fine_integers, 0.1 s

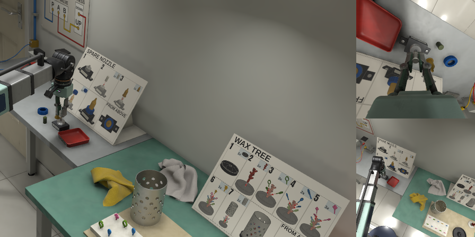R 650 232 75, 0 0 -100, -45 89 0, 14. Camera -167 -1031 922, 69 55 -47, 68 -71 17
64968,23213,7535,-7255,30562,37,1395

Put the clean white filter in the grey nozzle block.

64947,23201,7345,-7260,30554,34,716
